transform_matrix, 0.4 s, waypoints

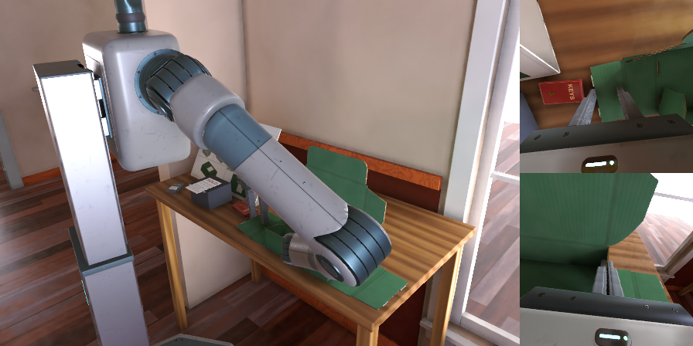R 510 -281 48, 89 16 -43, 18 -98 0, 2. L 397 71 22, 6 -5 -100, 19 -98 6, 50. Base. Camera -185 -1005 729, 44 80 -41, 87 -50 -4
right matrix: 0.427 0.183 0.885 0.510 0.080 -0.983 0.165 -0.281 0.901 0.000 -0.435 0.048; gripper: 0.002
left matrix: 0.980 0.187 0.062 0.397 0.190 -0.981 -0.047 0.071 0.052 0.058 -0.997 0.022; gripper: 0.050
base: 0.000 0.000 0.000

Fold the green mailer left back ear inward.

right matrix: 0.415 0.190 0.890 0.510 0.076 -0.982 0.174 -0.280 0.907 -0.004 -0.422 0.048; gripper: 0.000
left matrix: 0.926 0.208 0.316 0.434 0.254 -0.961 -0.111 0.095 0.281 0.183 -0.942 0.042
